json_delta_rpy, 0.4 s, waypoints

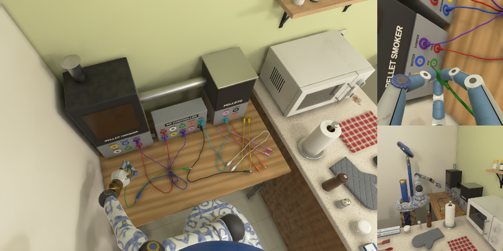R 507 356 181, 71 -33 -62, -56 26 -79, 10, tips 0 -16 147, 11 3 146, -11 2 146. Base. Camera 9 180 1335, 47 -15 -87, -32 -95 -1

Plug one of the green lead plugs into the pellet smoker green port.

{"arm": {"position": {"x": 58.6, "y": -0.3, "z": -100.4}, "rotation": {"roll": 1.3, "pitch": 1.8, "yaw": 16.9}, "grip": 0.00, "index": {"index_x": -15.8, "index_y": -1.6, "index_z": -7.7}, "middle": {"middle_x": 16.0, "middle_y": -1.6, "middle_z": -7.8}}}
